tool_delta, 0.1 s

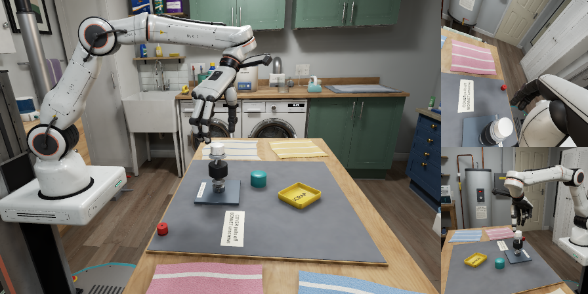R -14 246 786, 0 100 2, -69 2 -72, 96, tips 21 8 177, 34 125 178, 9 125 178, -14 57 94, -30 56 84. Camera 1331, -1 35 94, 100 3 0

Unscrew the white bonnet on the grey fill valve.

R499503510498499505501t500500500i500500500m500500500r500500500l500500499
